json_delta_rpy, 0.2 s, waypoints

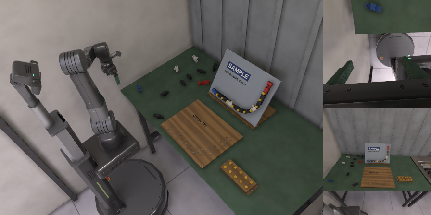R 287 238 222, 0 0 -100, 0 -100 0, 110. Base. Camera -151 -1052 1393, 32 57 -76, 76 -63 -15

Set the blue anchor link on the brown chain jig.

{"arm": {"position": {"x": 1.1, "y": -0.1, "z": -0.3}}, "base": {"forward": 50.8, "left": -7.7, "turn_left": -1.5}}
